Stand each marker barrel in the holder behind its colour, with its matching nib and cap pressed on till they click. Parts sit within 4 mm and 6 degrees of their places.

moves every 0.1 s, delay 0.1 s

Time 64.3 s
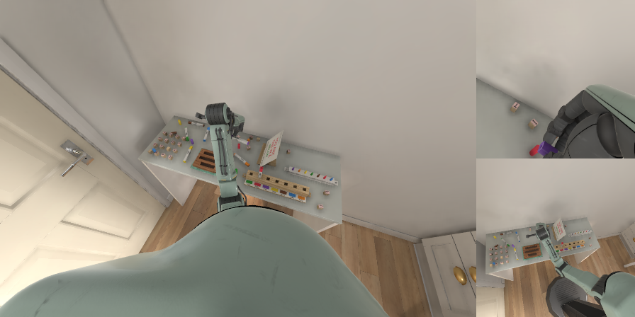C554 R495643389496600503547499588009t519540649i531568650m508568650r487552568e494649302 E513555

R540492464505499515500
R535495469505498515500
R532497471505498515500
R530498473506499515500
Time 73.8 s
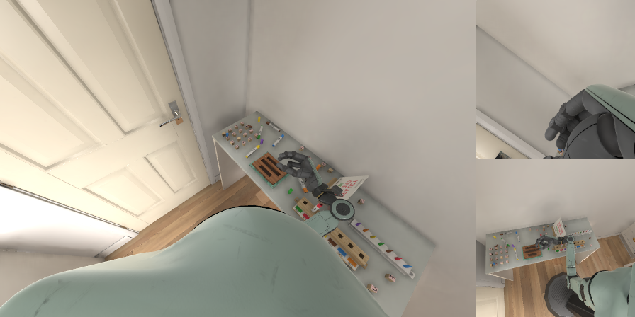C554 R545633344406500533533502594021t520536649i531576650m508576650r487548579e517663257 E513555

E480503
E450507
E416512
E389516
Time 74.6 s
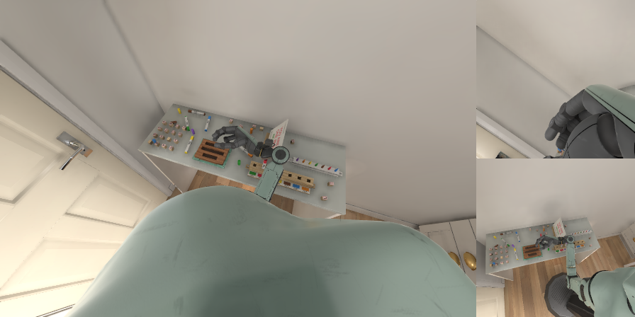C560 R473632351404500471471502596021t520536649i531576650m508576650r487548579e502662265 E477561

hold
hold
hold
hold
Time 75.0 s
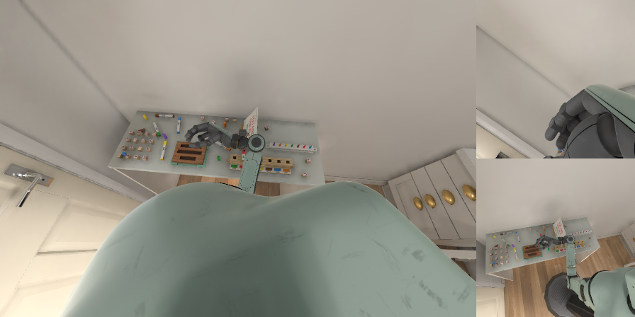C561 R454632346411500455455502589021t520536649i531576650m508576650r487548579e498662265 E467562

hold
hold
R497500502506496497500
R492501505512493493500
R484504510516490490500
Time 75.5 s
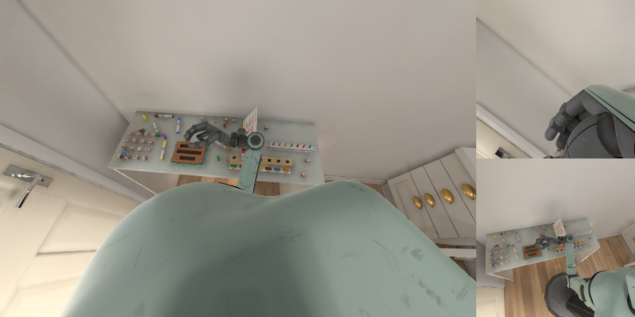C561 R453632346413506451451498587021t520536649i531576650m508576650r487548579e498661267 E467562

R478508513519487489500
R472510515521486488500
R469511516522487488500
R468512516522488488500
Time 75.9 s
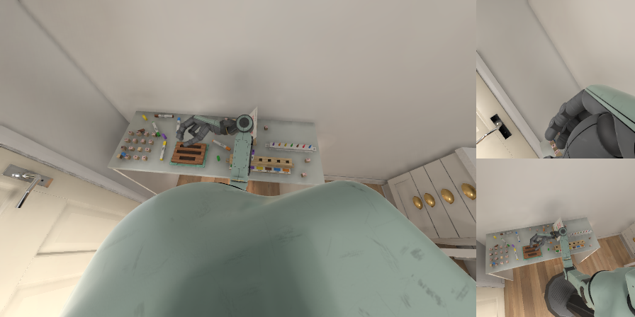C561 R443637351427535442434484573021t520536649i531576650m508576650r487548579e498657282 E467562

R467514516521488488500
R466515516521488488500
R466516516521488489500
R466517516520488489500
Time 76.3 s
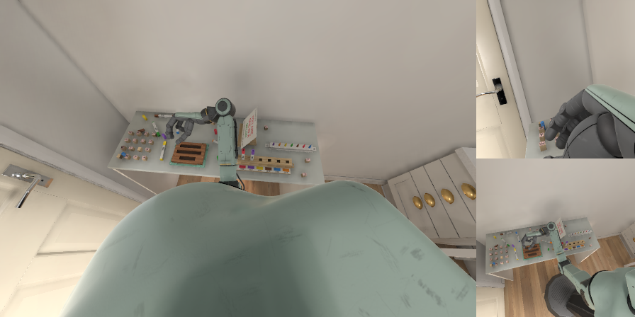C561 R429645358447565445418477552021t520536649i531576650m508576650r487548579e491651297 E467562

R466517515520488488500
R466518514521488488500
R467519514522488489500
R468520513522488489500
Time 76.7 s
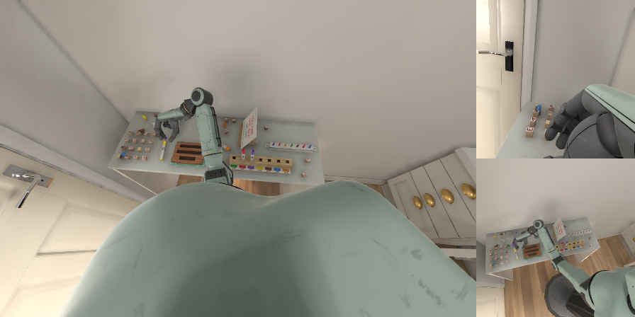C561 R415654366471587460406481528021t520536649i531576650m508576650r487548579e481645306 E467562

R470520511521488489500
R473521509521488489500
R478522507521488489500
R485520505517491492500
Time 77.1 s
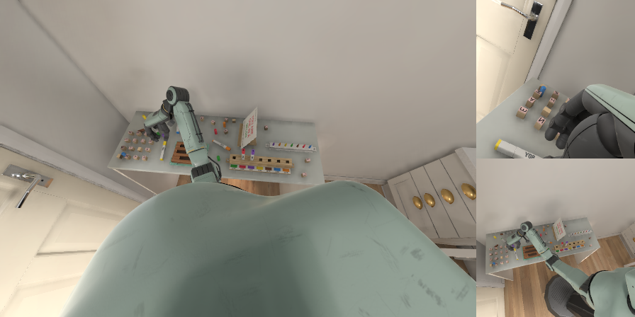C561 R403664372492599486400493504021t520536649i531576650m508576650r487548579e470640309 E467562

R493516502511494495500
R499509500505497497500
R500503499502500499500
R500500500
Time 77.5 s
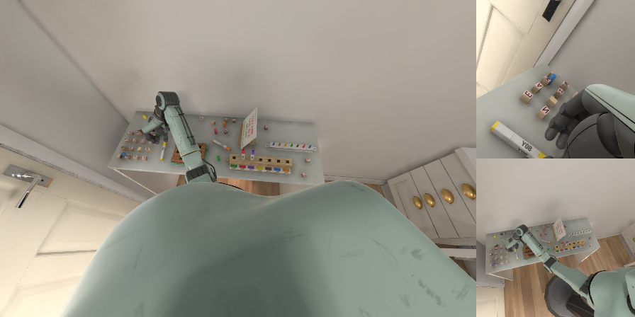C561 R401670373500600500400500495021t520536649i531576650m508576650r487548579e466641307 E467562

hold
hold
hold
R499505500
R499510500499499500500
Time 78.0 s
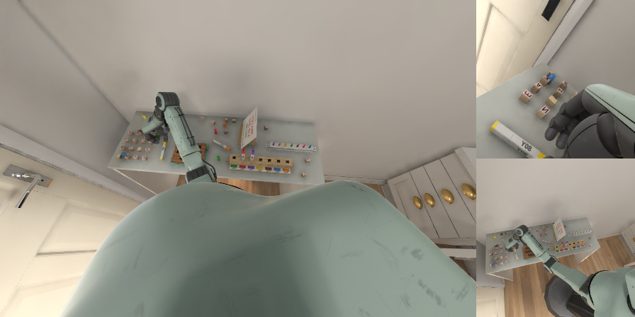C561 R401670373500600500400500496021t520536649i531576650m508576650r487548579e466641306 E467562

R499514500
R500515501
R500514500
R500512499
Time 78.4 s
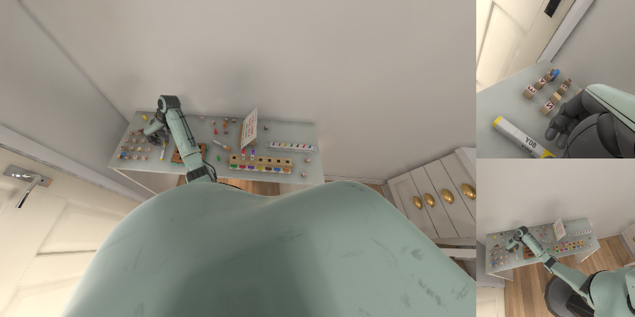C561 R400675373500600499400500495021t520536649i531576650m508576650r487548579e466641306 E467562

R500509499
R500507500
hold
hold
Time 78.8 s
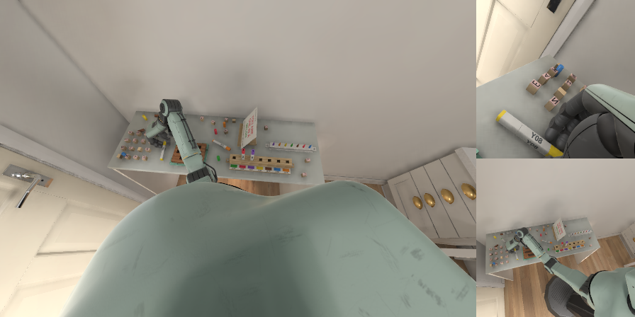C561 R400679373500600499400500495022t520536649i531576650m508576650r487548579e467642305 E467562

R500502500t499502500i499499500m500498500
Rt499505500i499495500m500495500
Rm500495500
Rt500506500i500495500m500495500
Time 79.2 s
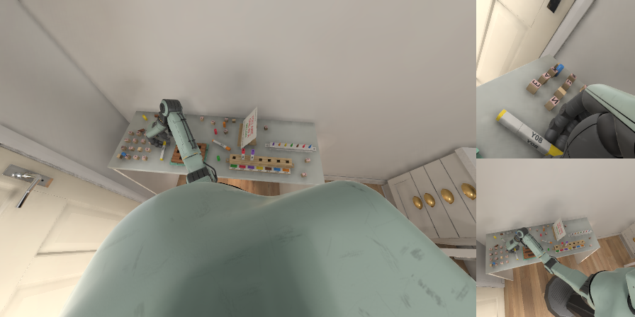C561 R400679374500600499400500495017t520537649i530573650m508573650r487548579e466642305 E467562

Rt500506500i500495500m500495500
Rt500507499i500495500m500495500
Rt500507498i500498499m500498499
R499503500t501517494i499494497m500494496r500500498
